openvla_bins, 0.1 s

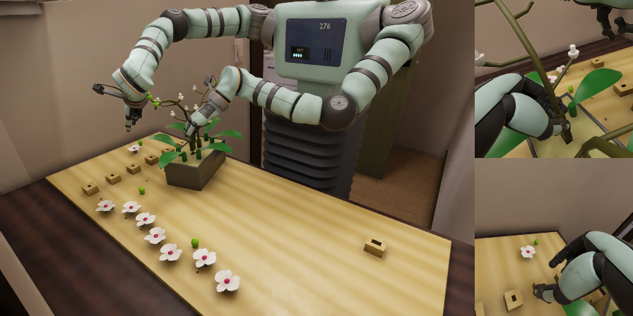R -318 -99 785, -35 79 49, 1 -52 85, 17, tips 13 19 105, 12 61 105, 6 36 62. L -138 -69 781, -42 63 65, 49 -45 75, 7, tips 13 -28 105, 21 -47 106, 5 -49 105. Base. Camera 474, -3 -87 -49

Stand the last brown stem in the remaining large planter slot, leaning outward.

128 128 128 128 128 128 56 128 128 128 128 128 128 128 128 128 129 130 129 125 130 132 0 128 128 128 128 128 128 128 128 128 128 128 128
